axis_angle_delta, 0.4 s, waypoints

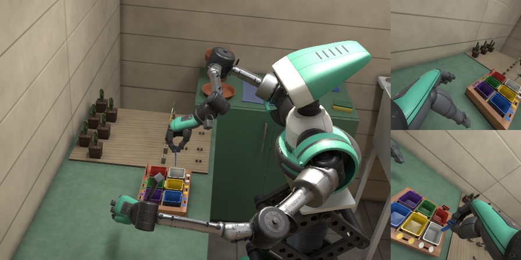R 495 -11 1022, 10 -2 -100, 97 -22 10, 0, tips 15 42 124, 24 54 125, 6 54 125, -10 41 57, -22 41 52. L 622 251 983, -34 -61 -72, -87 49 0, 96, tips 15 12 123, 21 -106 124, 4 -106 125, -13 -107 122, -28 -104 102. Base. Camera 632 1388 1964, -12 -84 -52, -99 9 7

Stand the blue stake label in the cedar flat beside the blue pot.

right position: -1.3 9.9 0.2; rotation: 0.17 -0.70 0.70 0.7; thumb: 0.1 1.1 -0.4; index: -0.1 -0.5 -0.2; middle: 0.0 -0.6 -0.3; ring: 0.0 0.0 0.0; little: 0.0 0.0 0.0
left position: 0.0 0.0 0.0
base: 0.0 0.0 0.0
